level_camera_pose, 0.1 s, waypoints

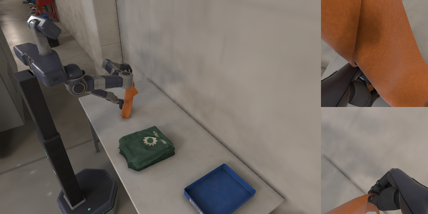R -270 822 1595, 27 93 26, 68 -38 63, 0, tips 15 41 125, 22 52 126, 2 49 125, -13 47 122, -28 49 109. L -358 1214 1632, 1 100 1, -60 2 -80, 4, tips 17 -44 120, 21 -62 124, 4 -64 124, -13 -63 121, -28 -65 109. Base. Camera 1231, 0 59 81, 100 1 0
R432705649527593526568462563000t500500500i500500500m500500500r500500500l500500500 L411804658501600501440502420004t500500500i500500500m500500500r500500500l500500500 B500500500

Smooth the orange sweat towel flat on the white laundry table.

R432706649528593526568462563000t505536480i497477489m503490495 L411804659501600501440501420000t501490496i500510497m500505498r500504500l500501500
